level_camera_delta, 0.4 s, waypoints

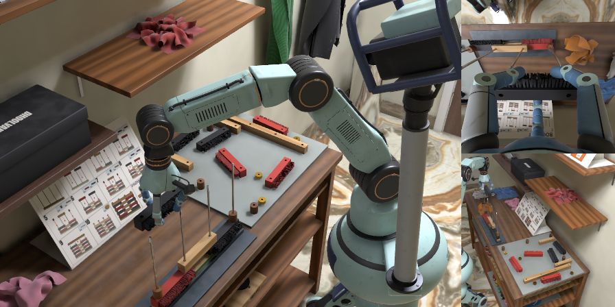R -170 952 999, -1 100 0, -92 -1 -40, 53, tips 0 -33 146, 28 15 146, -33 18 147. Base. Camera 1289, 0 61 79, 100 1 0

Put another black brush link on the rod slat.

R515517488501500500486t500504499i494497498m511494497 B499500500
